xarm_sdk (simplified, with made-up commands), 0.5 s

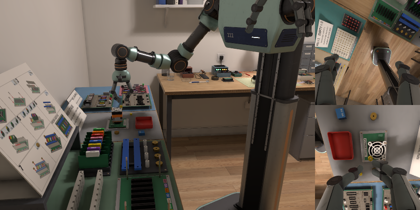R 510 -394 128, 0 1 -100, 92 -39 0, 19, tips 0 -18 146, 12 18 147, -12 17 147. L 412 363 495, 0 0 -100, 0 -100 0, 126, tips 0 75 145, 12 -74 147, -12 -74 147. Base. Camera 948 782 526, -45 -83 -33, -88 48 0
right.set_servo_cartesian([510.4, -394.2, 128.4, -179.8, -0.3, 67.1])
right.set_gripper_position(127)
right.move_thumb(0.0, -18.3, 145.8)
right.move_index(11.5, 18.0, 147.3)
right.move_middle(-11.5, 17.3, 146.7)
left.set_servo_cartesian([411.9, 362.7, 494.9, 180.0, 0.1, 0.0])
left.set_gripper_position(850)
left.move_thumb(0.0, 75.1, 145.4)
left.move_index(11.5, -74.1, 146.5)
left.move_middle(-11.5, -74.1, 146.5)
base.move(0.0, 0.0, 0.0)

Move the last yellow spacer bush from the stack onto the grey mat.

right.set_servo_cartesian([520.9, -383.9, 104.2, -180.0, -0.3, 67.2])
right.set_gripper_position(132)
right.move_thumb(0.0, -18.4, 145.8)
right.move_index(11.5, 18.1, 147.2)
right.move_middle(-11.5, 17.4, 146.7)
left.set_servo_cartesian([410.6, 362.0, 495.5, 180.0, 0.1, 0.0])
base.move(-0.1, -0.1, 0.0)
